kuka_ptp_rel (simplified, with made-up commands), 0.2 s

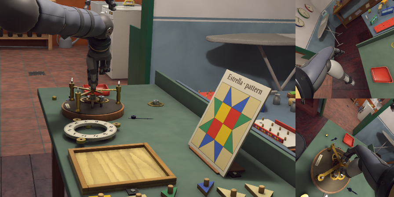R joints 53 76 -66 106 105 -52 -46, 460 -309 896, 0 0 -100, 43 90 0, 29, tips 15 24 124, 23 68 125, 6 68 125, -10 41 66, -21 39 60. L joints 84 6 -61 77 43 -98 57, 630 -25 1109, 0 0 -100, -100 0 0, 96, tips 15 12 123, 21 -106 124, 4 -106 125, -13 -107 122, -28 -104 102. Torso joints 694. Base. Camera -137 -1465 1230, 55 79 -28, 83 -56 5

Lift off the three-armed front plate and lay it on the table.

R: PTP_REL {A1 -0.34, A2 -0.06, A3 -0.15, A4 -0.15, A5 -0.05, A6 0.39, A7 -0.30}
R: GRIP(24.6)
R: SET_thumb({thumb_x -0.4, thumb_y 2.0, thumb_z 0.0})
R: SET_middle({middle_x 0.0, middle_y -1.2, middle_z 0.3})
